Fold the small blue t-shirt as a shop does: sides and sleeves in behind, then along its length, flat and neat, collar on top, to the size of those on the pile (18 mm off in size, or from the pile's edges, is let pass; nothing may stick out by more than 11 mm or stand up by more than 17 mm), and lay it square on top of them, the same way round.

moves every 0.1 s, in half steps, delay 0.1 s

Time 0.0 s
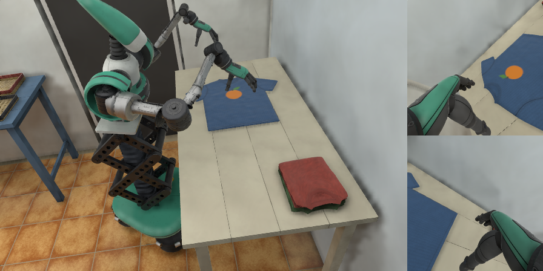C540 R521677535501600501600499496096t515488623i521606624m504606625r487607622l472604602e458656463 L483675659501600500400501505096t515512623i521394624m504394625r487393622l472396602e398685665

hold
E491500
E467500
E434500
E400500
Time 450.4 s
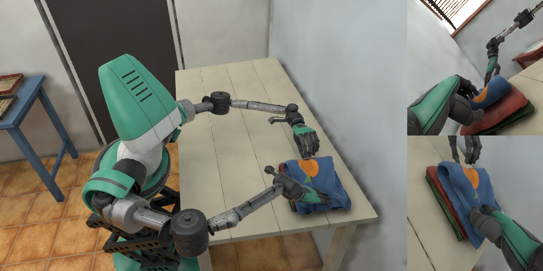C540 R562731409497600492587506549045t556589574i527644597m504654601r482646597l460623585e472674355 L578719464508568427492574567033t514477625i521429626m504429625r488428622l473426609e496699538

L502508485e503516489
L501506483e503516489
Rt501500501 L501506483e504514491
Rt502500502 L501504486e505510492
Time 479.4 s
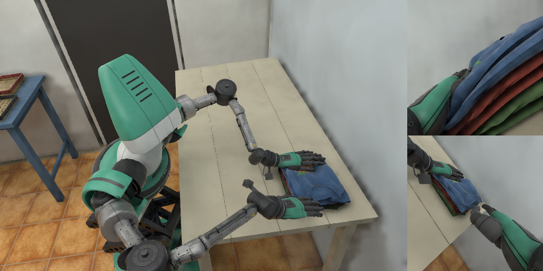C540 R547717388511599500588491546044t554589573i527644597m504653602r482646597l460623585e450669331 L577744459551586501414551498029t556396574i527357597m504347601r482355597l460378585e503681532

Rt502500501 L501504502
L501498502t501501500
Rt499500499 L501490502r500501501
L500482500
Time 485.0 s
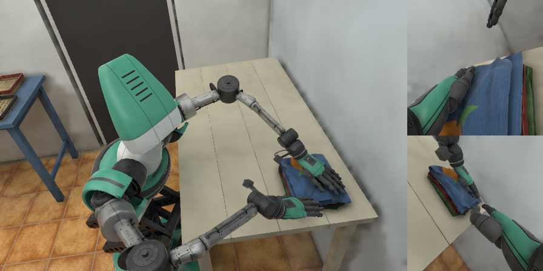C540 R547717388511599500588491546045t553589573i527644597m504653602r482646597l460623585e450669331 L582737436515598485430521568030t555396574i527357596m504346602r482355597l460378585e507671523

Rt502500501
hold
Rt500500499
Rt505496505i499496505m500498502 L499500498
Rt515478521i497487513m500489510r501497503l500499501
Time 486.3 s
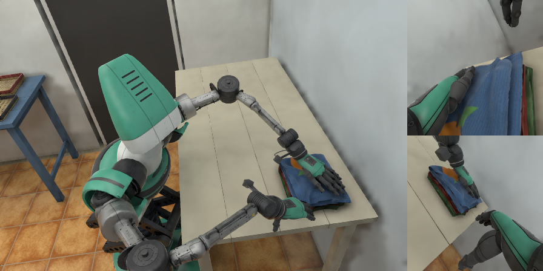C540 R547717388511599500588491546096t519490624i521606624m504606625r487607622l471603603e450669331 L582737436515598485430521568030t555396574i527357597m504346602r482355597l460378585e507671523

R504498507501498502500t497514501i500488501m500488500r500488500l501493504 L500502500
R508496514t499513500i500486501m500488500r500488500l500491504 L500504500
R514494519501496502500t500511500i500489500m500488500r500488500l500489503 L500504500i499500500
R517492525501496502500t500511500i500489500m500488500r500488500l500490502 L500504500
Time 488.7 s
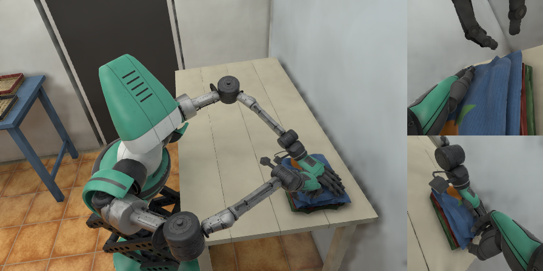C540 R561715412505600503581494558024t515528624i521566625m504566625r487567622l472569609e469670351 L582738436515598485430521568030t555396574i527356596m504346602r482355597l460378585e507672523

Li500500499
hold
Li500499498
Li500499498
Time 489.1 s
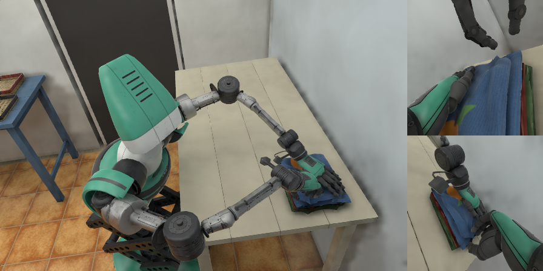C540 R561715412505600503581494558024t515528624i521566625m504566625r487567622l472569609e469670351 L582738436515598485430521568029t555396574i527358599m504347602r482355597l460378585e507672523

Li500499498
Li500499497
Li500498496
R502500503 Li500498495
R505500511 Li500497493
R508504521 Li500497493
R510508529 Li500499497
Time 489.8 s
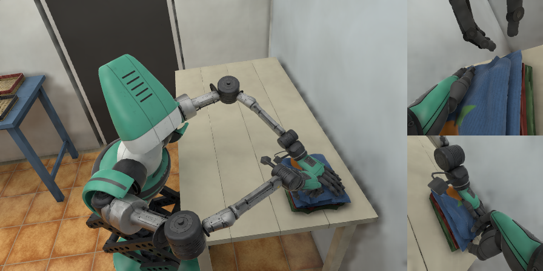C540 R562715413505600503582494558024t515528624i521566625m504566625r487567622l472569609e469670352 L582738436515598485430521568030t555396574i527355593m504347602r482355597l460378585e507672523

R512510530 Li500502504
R511514526e512500523 Li500503506
R508516521 Li500504506
R504518514 Li500501503
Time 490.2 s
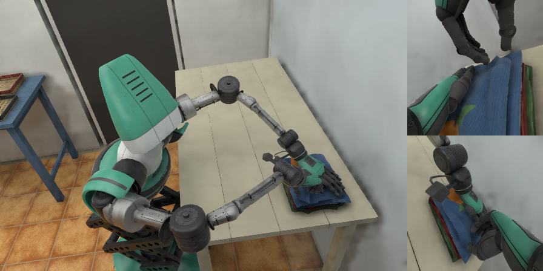C540 R564717419505600503581495558024t515528624i521566625m504566625r487567622l472569609e472671356 L582738436515598485430521568030t555396574i527356595m504347601r482355597l460378585e507672523

R502522508
R500526504
R499526503 Li499500500
R500522500500498500500 Li500499499
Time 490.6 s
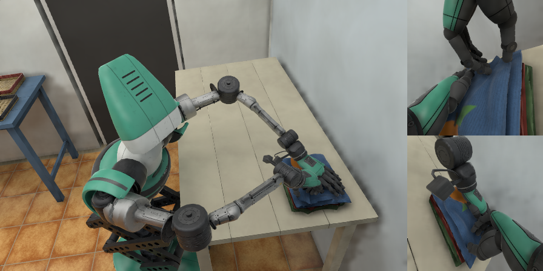C540 R565722421505600503581494558024t515528624i521566625m504566625r487567622l472569609e473673358 L582738436515598485430521568030t555396574i527356596m504347601r482355597l460378585e507672523

R500516500
hold
Li500500499
Rm499501500
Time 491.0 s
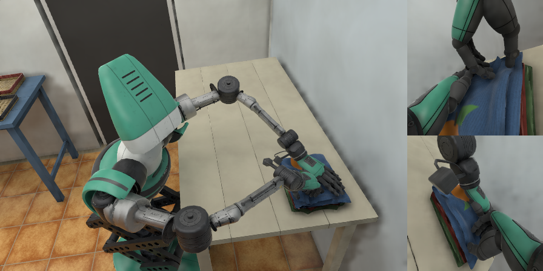C540 R565725421505600503581494558024t515528624i521566625m504566625r487567622l472569609e473675358 L582738436515598485430521568031t555396574i527355595m504347601r482355597l460378585e507672523

Li500501499
Rt500499500 Li500500498
Li500500497
R499502498 Li500499497
Li500498495
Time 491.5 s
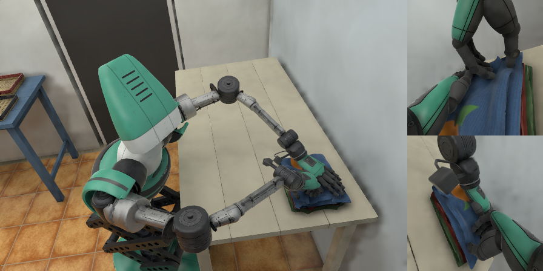C540 R565725421505600503581494558024t515527624i521566625m504567625r487567622l472569609e473675358 L582738436515598485430521568030t555396574i527356597m504347601r482355597l460378585e507672523

Li500500498
Rt501499501i500501501 Li500501500
Li500500501
Rm501500500 Li500498500
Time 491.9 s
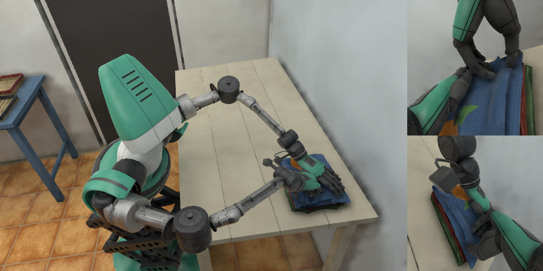C540 R565725421505600503581494558025t515526625i521567626m504567625r487567622l472569609e473675358 L582738436515598485430521568030t555396574i527356593m504347601r482355597l460378585e507672523

Li500500501
Rt500501500 Li500502504
hold
Ri500499499
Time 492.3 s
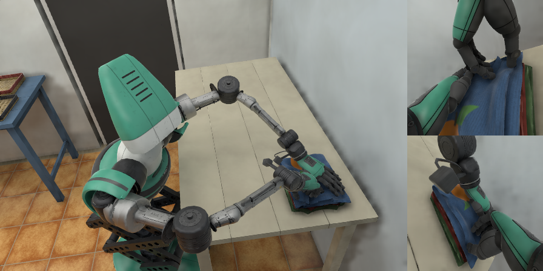C540 R565725421505600503581494558025t515527625i521567626m505567625r487567622l472569609e473675358 L582738436515598485430521568030t555396574i527355595m504347601r482355597l460378585e507672523

Rt500503499i500497499r500499500
Rt500507499i500494499m499495500r500495500l500495500 Li500501500
Ri500495500
Ri500496500m500495500r500495500l500495500 Li500501500
Rt500503500i500496500m500495500r500495500l500495500 Li500501501
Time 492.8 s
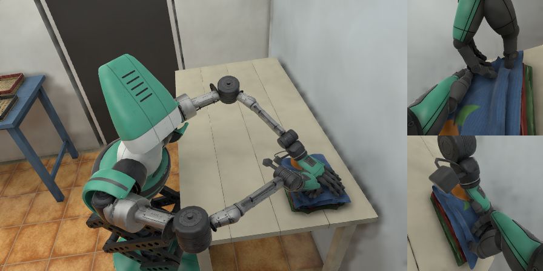C540 R565725421505600503581494558016t515532624i521563625m504563625r487563622l472566609e473675358 L582738436515598485430521568030t555396574i527356596m504347601r482355597l460378585e507672523

Rt500503500i500495500m500495500r500495500l500495500
Rt500503500i500495500m500495500r500495500l500494500
Rt499504500i500494500m500495500r500495500l500494500
Rt499504500i500494500m500495500r500495500l500494500
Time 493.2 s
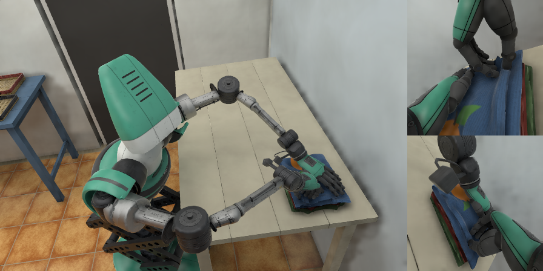C540 R565725421505600503581494558008t516535624i521559626m504557625r487558622l472559609e473675358 L582738436515598485430521568030t555396574i527357596m504347601r482355597l460378585e507672523

Rt500504500i500493499m500495500r500495500l500494500
Rt500505500i500492499m500495500r500494500l501494500
Rt500505500i500492499m500495500r500494500 Li499501502
Rt500506500i500493498m500495500
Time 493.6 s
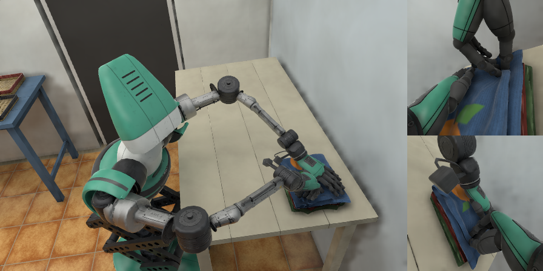C540 R565725421505600503581494558000t515538625i521554626m504551626r487551622l472552610e473675358 L582738436515598485430521568030t555396574i527357596m504347601r482355597l460378585e507672523

Rt500508499i499496498
Rt500508497i499494498m500498499
Rt501514495i499491497m501497498l500499500
Rt502520493i499488496m501496498
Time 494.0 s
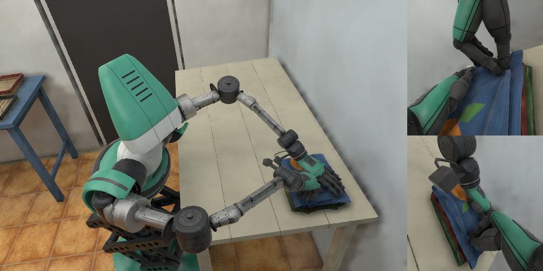C540 R565725421505600503581494558000t514538626i521552626m504547626r487547622l473549609e473675358 L582738436515598485430521568030t555396574i526357597m504347601r482355597l460378585e507672523

Li500501500
hold
hold
Rm500497498
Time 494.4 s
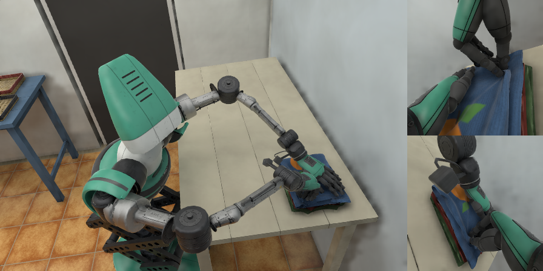C540 R565725421505600503581494558000t514541625i522553626m505546625r487547622l473549610e473675358 L582738436515598485430521568029t555396574i527357597m504347601r482355597l460378585e507672523

Li500500501
hold
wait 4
R500498500
R499494498
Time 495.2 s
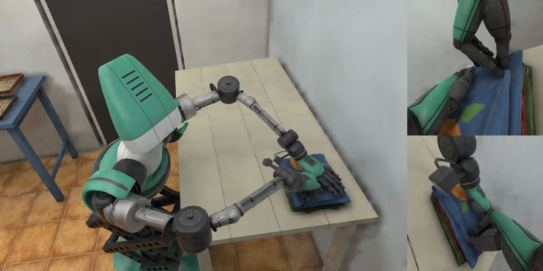C540 R565725421505600503581494558000t514541625i522553626m504546625r487547622l473549610e473675358 L582738436515598485430521568030t555396574i527357597m504347601r482355597l460378585e507672523

R499492498
R498490497
R496490498
R497490499
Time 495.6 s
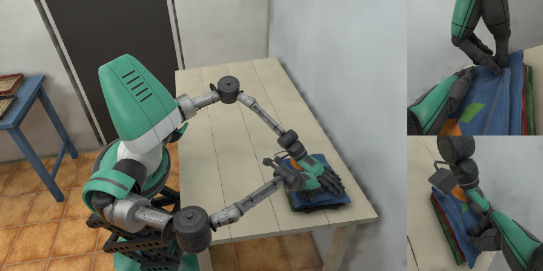C540 R565724420505600503581494558000t514541625i523553626m504546625r487547622l473549610e473674357 L582738436515598485430521568030t555396574i527356597m504347601r482355597l460378585e507672523

R499494498
Li500501500
hold
hold
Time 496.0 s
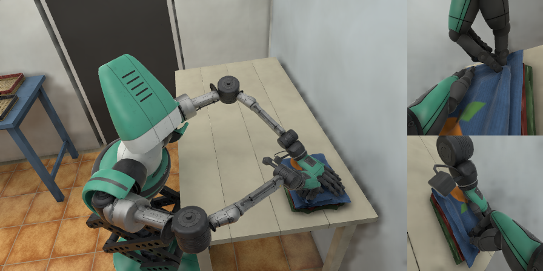C540 R564723420505600503581494558000t514541625i523553626m504546625r487547622l473549610e473674357 L582738436515598485430521568029t555396574i527357597m504347601r482355597l460378585e507672523

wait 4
Li499500501
hold
hold
hold
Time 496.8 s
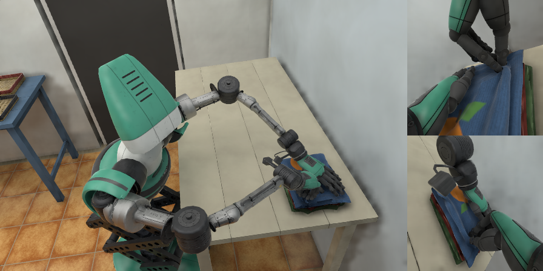C540 R564723420505600503581494558000t514541625i523553626m504546625r487547622l473549610e473674357 L582738436515598485430521568030t555396574i526356597m504347601r482355597l460378585e507672523

R499500498 Li500501501
R497500495
R498500492
R497500490
R495500489
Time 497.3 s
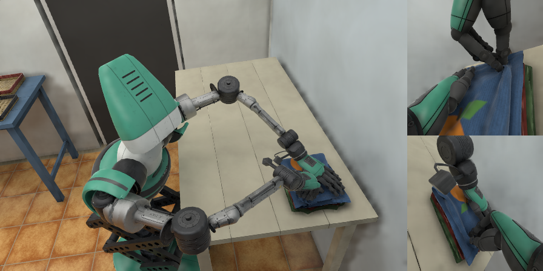C540 R564723419505600503581494558000t514541625i523553626m504546625r487547622l473549610e472674357 L582738436515598485430521568030t555396574i527357597m504347601r482355597l460378585e507672523

R495500489
R497500490
R497500490
R497500490
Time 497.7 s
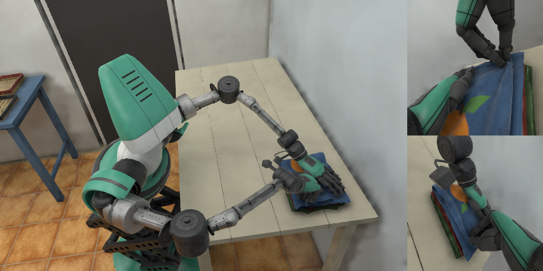C540 R563723417505600503581494558000t514541625i523553626m504546625r487547622l473549610e472674355 L582738436515598485430521568030t555396574i527357597m504347601r482355597l460378585e507672523

R498500492
hold
R499500498
hold
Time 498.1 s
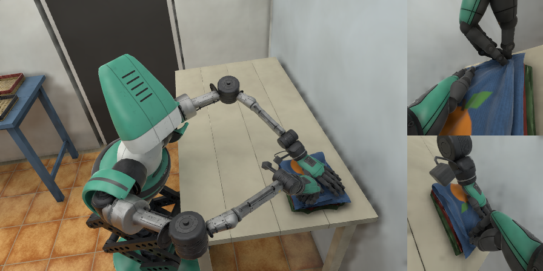C540 R563723415505600503581494558000t514541625i523553626m504546625r487547622l473549610e471674354 L582738436515598485430521568030t555396574i527357597m504347601r482355597l460378585e507672523

hold
hold
hold
Li500500501
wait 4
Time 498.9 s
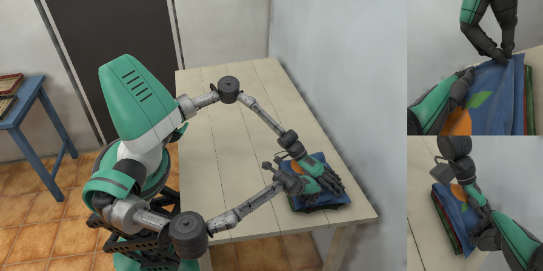C540 R563723415505600503581494558000t514541625i523553626m504546625r487547622l473549610e471674354 L582738436515598485430521568030t555396574i527356597m504347601r482355597l460378585e507672523

hold
Li500501500
Li500500499
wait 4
Li500501501
hold
hold
Li499501501
hold
Li499501502
hold
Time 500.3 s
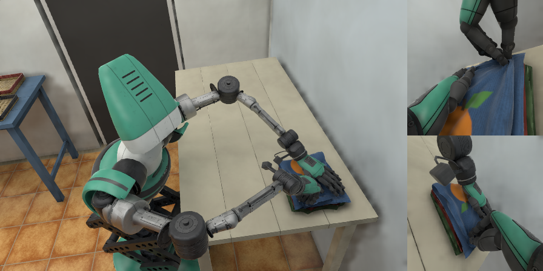C540 R563723415505600503581494558000t514541625i523553626m504546625r487547622l473549610e471674354 L582738436515598485430521568030t555396574i527357596m504347601r482355597l460378585e507672523

hold
Li500501501
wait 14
Li499500500
Li499500500
Li500500501
hold
Li500501501
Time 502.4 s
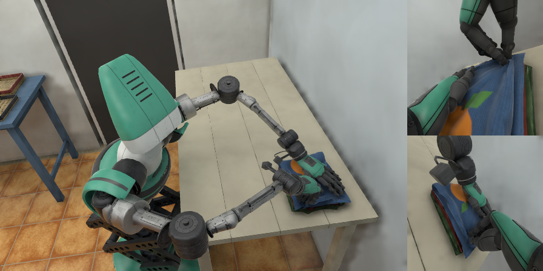C540 R563723415505600503581494558000t514541625i523553626m504546625r487547622l473549610e471674354 L582738436515598485430521568030t555396574i527356597m504347601r482355597l460378585e507672523

Li500500499
Li500500499
Li500501500
Li500501501
